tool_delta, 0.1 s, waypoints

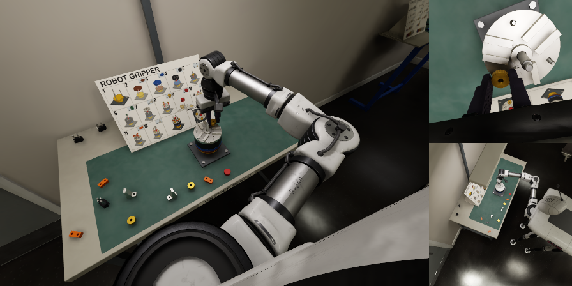R -5 481 502, 0 100 0, -90 0 -44, 25. Base. Head -21 51. Camera 1468, 0 78 63, 100 0 0

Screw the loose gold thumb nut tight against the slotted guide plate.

R500500500500500548475 B500500500 E501500
